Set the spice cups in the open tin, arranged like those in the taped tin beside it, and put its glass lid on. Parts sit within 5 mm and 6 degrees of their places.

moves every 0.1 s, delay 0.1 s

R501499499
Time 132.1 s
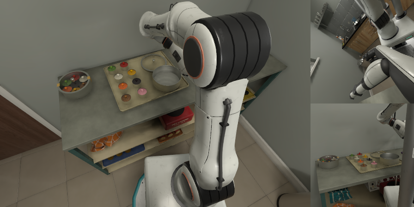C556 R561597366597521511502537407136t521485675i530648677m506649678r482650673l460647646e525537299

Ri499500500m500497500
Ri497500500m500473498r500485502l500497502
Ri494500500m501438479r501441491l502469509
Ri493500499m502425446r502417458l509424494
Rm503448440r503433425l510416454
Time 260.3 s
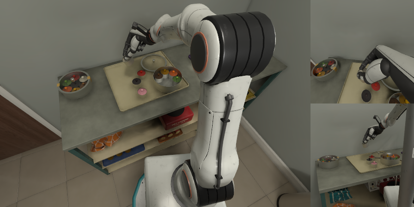C556 R459629419438578486475497597000t520552676i523581678m509564589r486561579l469559572e529539305

R502515522499509511500
R505518523499510510500
R507521523498511509500
R509522522498511509500
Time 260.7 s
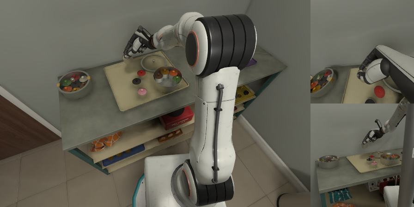C556 R459634428427568492487497599000t520552676i523581678m509564589r486561579l469559572e528543312

R511524521498511508500
R511522518498510506500
R511521515498509505500
R510518512499507504500
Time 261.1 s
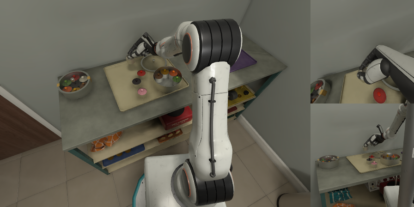C556 R463645439419559502503500600000t520552676i523581678m509564589r486561579l469559572e529550322

R508515508499506502500
R504517504500504501500
R502523500
R501527499500501500500
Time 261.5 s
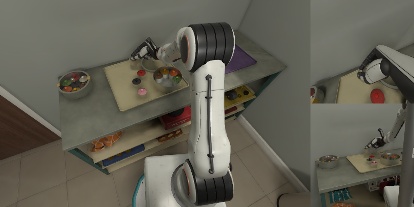C556 R465653442418556507510502600000t520552676i523581678m509564589r486561579l469559572e528554326

R501526500
R500522499
R500516499
R501508499
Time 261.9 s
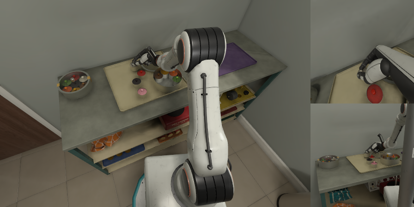C556 R465664442418556507510502599000t520552676i523581678m509564589r486561579l469559572e528559331

hold
hold
hold
hold
R500501499
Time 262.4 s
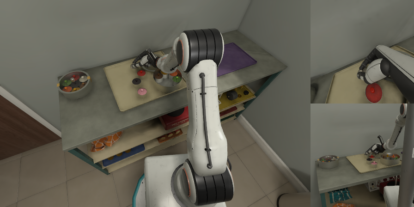C556 R465665442418556508510502599000t520552676i523581678m509564589r486561579l469559572e528559331

R500502499
R501503499
R501503499
R501504499
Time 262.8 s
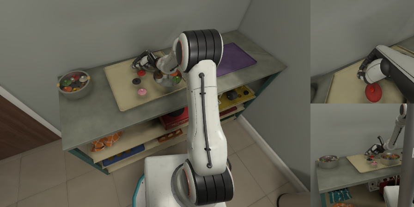C556 R465666443418556508510502599000t521552676i523581678m509564589r486561579l469559572e527560332

R500498499
hold
hold
hold
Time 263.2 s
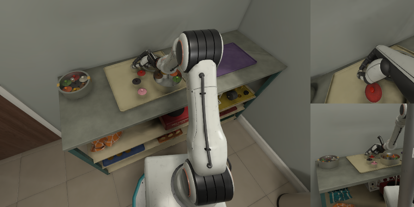C556 R465666442418556508510502599000t520552676i523581678m509564589r486561579l469559572e527560332

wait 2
Rt501507498i501493498
Rt500501500i500499500
Rt500499500i500501500
Rt500498500i500501500
Rt500498500i500502500
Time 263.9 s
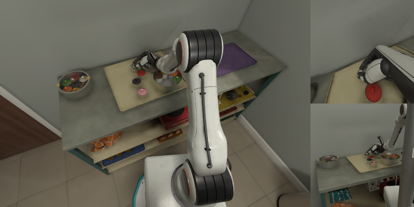C556 R465666442418556508510502599002t520550676i523583678m509564589r486561579l469559572e527560331

hold
hold
Rt501499500m500500503r500498503l500499502
R500496499500499498500m500498509r500497509l501497507
R500491499500497494500t501499500i499501500m500499506r500499507l501498505
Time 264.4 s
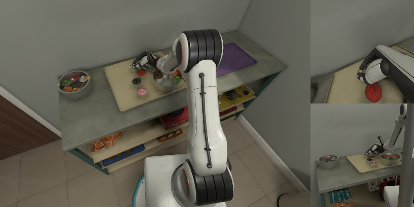C556 R465666442418557507510502599004t521549676i523585678m509564591r486559581l469558573e527560331

R501486500500496490500m500499509r500499504l502497505
R501485501500495488500t500499500m500499508r500500503l501499506
R501486502500495487500
R502488504499495486500m499500503r500500503l500501504
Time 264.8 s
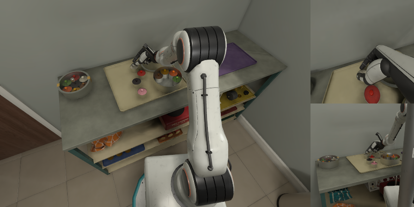C556 R466662443428570501503501600005t521548676i522585678m509561604r486558589l470555583e527556327

R503488506500495487500m499500502r500500503l500500502
R504489508500495488500r500500503
R504492507500496491500r500499502
Rr500499502
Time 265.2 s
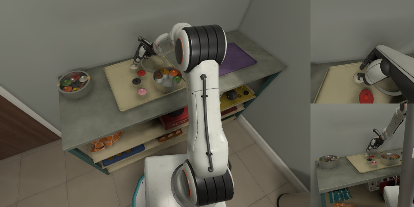C556 R468658446442581496496502600005t521547676i522585678m509561605r486558593l470555585e526555327

hold
hold
R501499499
R499501497
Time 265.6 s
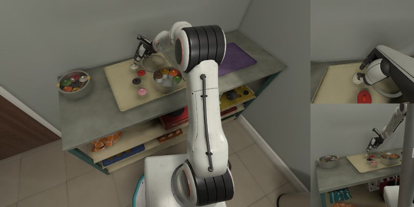C556 R468658446442581496496502600005t521547676i522585678m509561605r486557594l470555585e526555327

R495503492
R492507490
R494512492
R497515495
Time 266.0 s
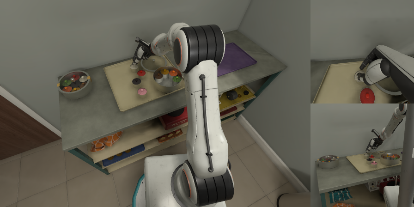C556 R465661443442582496496502600005t521547676i522585678m509561605r486557594l470555585e525555326

R499514497
R501509499
R501503499
hold
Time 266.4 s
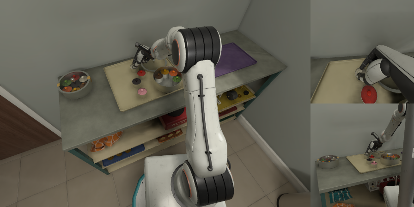C556 R465666442442581496496502600005t521547676i522585678m509561605r486557594l470555585e524557328

Rt500502500i500497500
Rt500504500i501495500
Rt500504500i501494500
Rt500504500i500500499
Rt500502500i500496499
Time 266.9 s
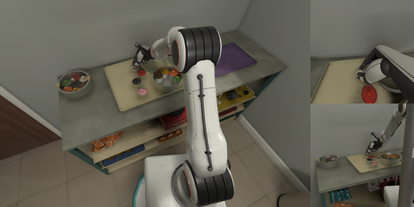C556 R465666442442581496496502600000t521550677i523582679m508561605r486557594l470555585e524557328

Rt500506498i501492498m500500497r500501497l501501498
Rt501510496i502487496m500499495r500500496l501501496
Rt501512496i502487496r500500496
Rt501513496i502487496m501500495r500500496l501501496
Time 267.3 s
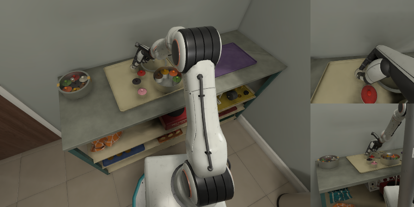C556 R465666442442581496496502600000t521551676i523580678m509561603r486557591l470556582e524556328

Ri502488496m501500495r500500496l501501497
Rm500500496r500501496l501501497
Rm500500496r500501496l500500497
Rm500500496r500501496l500500497
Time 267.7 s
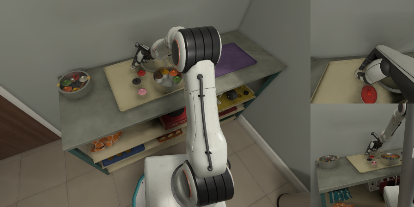C556 R465666442442581496496502600000t521551676i523580678m509561597r486558586l470557577e524556328

Rm500500496r499501496l500501497
R501492499m500500496r499501497l500501497
R501483499
R501473499m500501497r500502498l500501498
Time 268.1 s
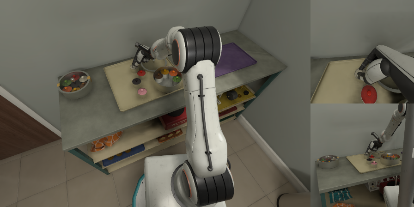C556 R465664442442581496496502600000t521551676i523579678m509562591r486559581l469558574e524555326

R503467498
R509463493500498499500m500502498
R518466485500495499500
R527478479500492500500
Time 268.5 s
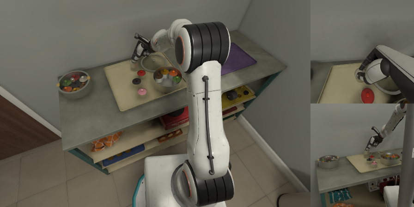C556 R467650440443582496494501600000t521551676i523580678m509564589r486560580l469559572e527548319

R533490475499489500500
R535498473499487500500
R537500472499486501500
R537500472499486501500
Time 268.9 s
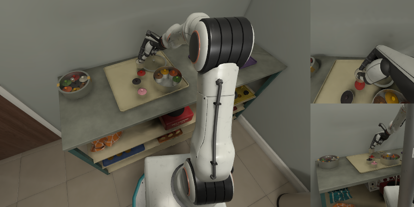C556 R479646431444582488481501598000t521551676i523580678m509564589r486560580l469559572e532545316

R537500471499485500500
R536500471499485500500
R535501472499486500500
R533502474499488500500
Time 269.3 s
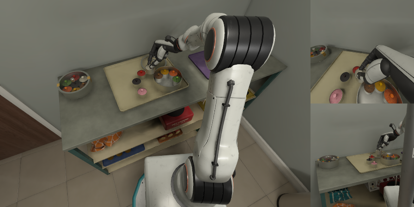C556 R495646418447582478462501592000t521551676i523580678m509564589r486560580l469559572e539544314

R530502475499490500500
R525503479498492500500
R520503484498494500500
R512502490t503514496i502489496r499501499
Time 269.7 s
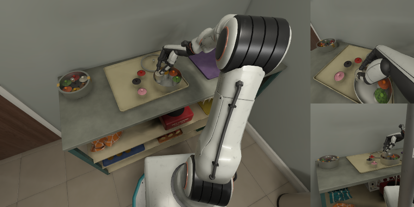C556 R507647408451582470449501586000t521551676i523580678m509564589r486560580l469559572e544543312

hold
R500500499500499500500
hold
hold
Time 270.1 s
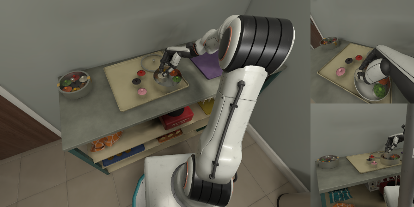C556 R511648405452582468447501585000t522551676i523580678m509564589r485561579l469559572e545544312

R500506499
R500514499
R500520499
R501521499
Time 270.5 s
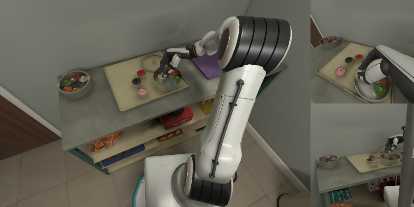C556 R510652405452582468446502584000t522551676i523580678m509564589r485561579l469559572e546546315

R501521499
R501520499
R500517499
R500512499
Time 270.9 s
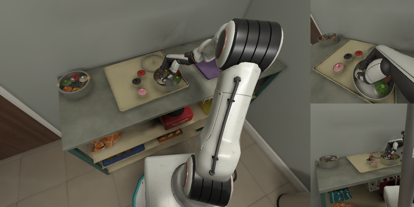C556 R511662405452582468446502584000t522551676i523580678m509564589r485561579l469559572e547549319

R500505499
hold
hold
hold
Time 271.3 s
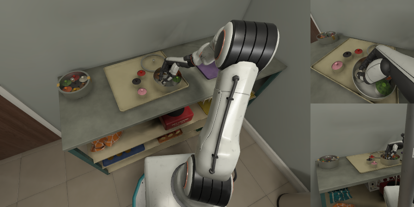C556 R510664405452582468446501584000t522551676i523580678m509564589r485561579l469559572e547549320

R498501499
R495502499
R496502499
R499502499
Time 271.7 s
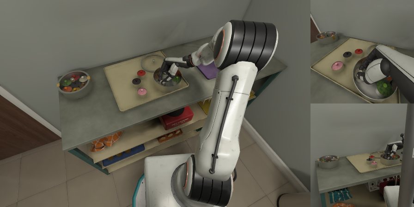C556 R509665405452582468446501584000t522551676i523580678m509564589r485561579l469559572e547549320

hold
hold
R500499499
hold
hold
hold
R500499499
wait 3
Rt501512496
Rt500506498i500495498r501500500l499500500
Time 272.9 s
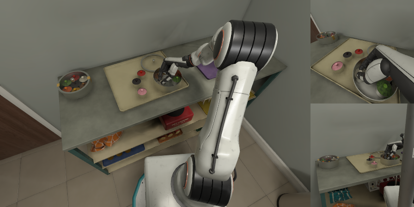C556 R509665405452582468446501584000t522551676i523580678m509564589r485561579l469559572e546549320

Rt501500500i500501500
Rt500499500
Rt500498500i500501500
Rt500498500i500502500
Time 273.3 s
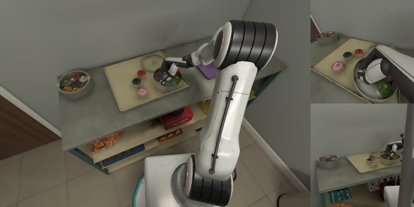C556 R509665405452582468446501584003t522549676i523582678m509564589r486561579l468559572e546549320

Rt500498500r499500500l501500500
Ri500502500
hold
R500494499500501500500
R500486499500502500500
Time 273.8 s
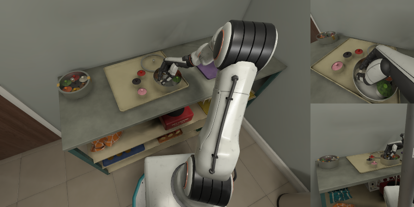C556 R509664405452582468447502585006t522547676i523584678m509564589r486561579l468559572e546549320

R501479502500506500500i499501500m500500503r500497504l502497503
R501477507500511500500m500498510r500497509l502496505
R500480513500514500500i499501500m500499507r500497509l500499506
R499487517500515500500t499500500m499499510r500499504l500499504
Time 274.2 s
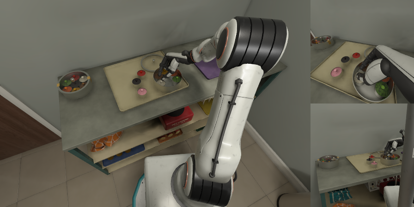C556 R509656408448582474457502590005t522547676i522585678m510562595r486557586l469556576e545545315

R498495520500515500500m499500508r500500503
R498500522501515500500m499500507r500500503l501500502
R499504521501512500500m500500503l501500502
R499507518501508500500r500500503l501500502
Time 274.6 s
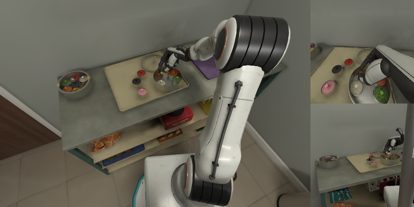C556 R508655419444581486480502598005t521547676i522585678m509562605r486557591l469556580e543544313

R499506512501505500500m500500501r500500503l501500502
Rl500500503
R500500500
Rl500500502
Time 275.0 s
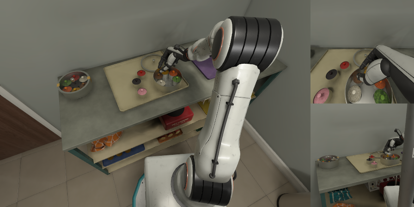C556 R508657423443581489484502599005t521547676i522585678m509562606r486557594l469555584e543545315

hold
hold
R497503494
R494507491
R494512492
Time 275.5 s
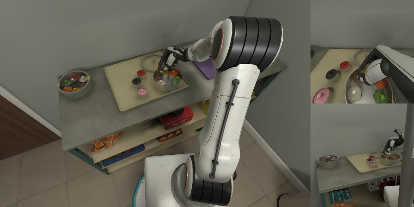C556 R507658422443582489484502599005t521547676i522585678m509562606r486557594l469555584e542544314

R497514495
R499514497
R500510498
R500505499
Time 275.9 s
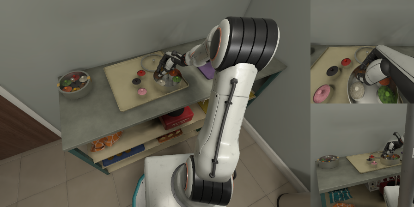C556 R506664420443582489484502599005t521547676i522585678m509562606r486557594l469556584e542546316

hold
hold
Rt500504500i501495500
hold
Rt500505500i501494500
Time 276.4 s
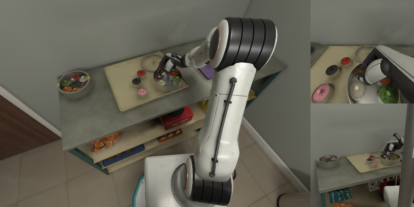C556 R506665420443582489484502599003t522549677i523583678m509562606r486557594l469556584e542546317

Rt500504500i500499500
Rt500503499i500496498m500500499r500500499
Rt500507498i501491497m500500496r500501496l501500497
Rt500511496i502486495m500499495r500500496l501501496
Rt500512496i502487496m500500495r500500496
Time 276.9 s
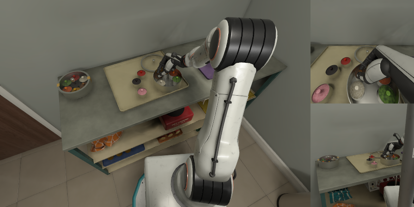C556 R506665420443582489484502599000t522551677i523581678m509562603r486557592l470556583e542546317

Rt500510497i502489497m500500495r500500496l501501496
Rt500506498i501493498m500500496r500500496
Rt500505498i501494498m500500496r500501496l500501497
Rm500500496r500501496l500501497
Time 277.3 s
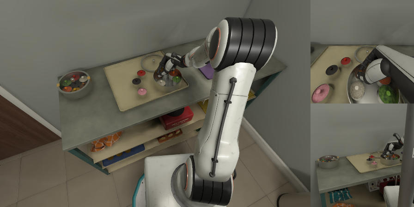C556 R506665420443582489484502599000t522551676i523580678m509562598r486557587l470557578e542546317

Rt500506499m500500496l500501497
R500498499m500501497r499502498
R500497498
R500496497
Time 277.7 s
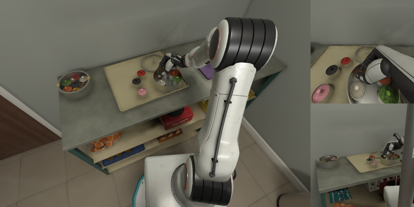C556 R506665420443582489484502599000t522550677i523580678m509563593r486559583l470558575e542546316

R500497496
R500498496
R501500498
R501501499
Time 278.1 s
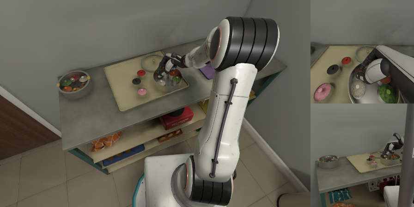C556 R505664419443582489484502599000t521550677i523580678m509563593r486559583l469558575e542545316

R500502499t501508498i501493498r500501499
R500501499t501509497i501492497m500500498r500501498l500501499
Rt500510497i501490497r500501497l500501498
Rt500510497i501489497m500500498
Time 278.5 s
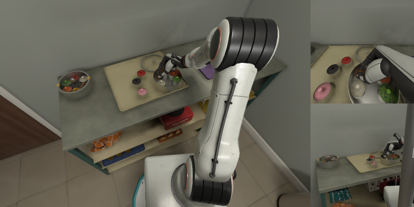C556 R506665419443582489484502599000t522551677i523581678m509564592r486560582l469559574e542546316

Rt501511496i502488496m500500498r500501498
Rt500512496i502487496
Rt500506498i501494498
Rt500501500i500501500m500500501r500499500
Rt500499500i500501500
Rt500498500i500502500
Rt500498500i500502500
Rt500497500i499503500
